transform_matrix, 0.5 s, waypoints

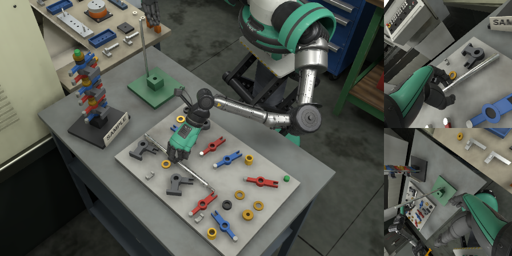R 404 -236 247, -2 99 -17, 40 -15 -90, 96, tips 15 -12 123, 21 106 124, 4 106 125, -13 107 122, -28 104 102. L 592 269 50, -1 0 -100, -96 -27 0, 28, tips 15 -26 124, 24 -69 126, 6 -68 125, -10 -40 67, -22 -39 60. Base. Camera 918 925 1079, -31 -55 -77, -86 50 -1
right matrix: 0.915 0.403 -0.019 0.404 0.085 -0.146 0.986 -0.236 0.394 -0.903 -0.168 0.247; gripper: 0.096; thumb: 0.015 -0.012 0.123; index: 0.021 0.106 0.124; middle: 0.004 0.106 0.125; ring: -0.013 0.107 0.122; little: -0.028 0.104 0.102
left matrix: 0.273 -0.962 -0.006 0.592 -0.962 -0.273 0.004 0.269 -0.006 0.004 -1.000 0.050; gripper: 0.028; thumb: 0.015 -0.026 0.124; index: 0.024 -0.069 0.126; middle: 0.006 -0.068 0.125; ring: -0.010 -0.040 0.067; little: -0.022 -0.039 0.060
base: 0.000 0.000 0.000

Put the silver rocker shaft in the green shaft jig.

right matrix: 0.915 0.403 -0.019 0.404 0.085 -0.146 0.986 -0.236 0.395 -0.903 -0.167 0.247
left matrix: 0.274 -0.962 -0.005 0.591 -0.962 -0.274 0.004 0.269 -0.005 0.004 -1.000 0.032; index: 0.023 -0.068 0.125; middle: 0.006 -0.071 0.127; little: -0.021 -0.039 0.060
